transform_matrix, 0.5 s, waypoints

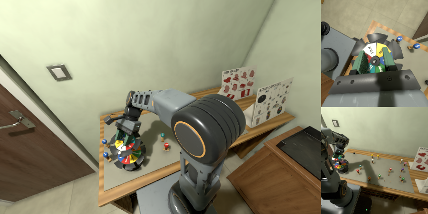R 335 191 234, -38 51 -77, 80 60 0, 40. Base. Camera 18 136 674, 70 -27 -66, -37 -93 0
matrix: -0.464 0.801 -0.380 0.335 0.615 0.599 0.512 0.191 0.637 0.004 -0.771 0.234; gripper: 0.040
base: 0.000 0.000 0.000

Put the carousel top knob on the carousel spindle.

matrix: -0.480 0.790 -0.382 0.345 0.609 0.613 0.503 0.181 0.631 0.008 -0.775 0.249
